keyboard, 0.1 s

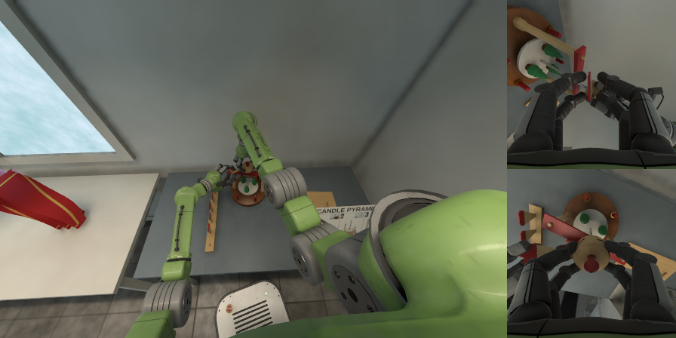R -28 634 535, 2 100 -1, 93 -1 37, 34, tips 19 -26 145, 18 25 145, -18 25 146, -18 -24 145. L -109 640 501, 54 37 76, -11 -86 49, 15, tips 18 15 146, 18 -15 146, -18 -16 147, -18 15 147. Base. Camera 865, 0 78 63, 100 0 0

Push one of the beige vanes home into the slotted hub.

R> x15 L> a4 r1 s2
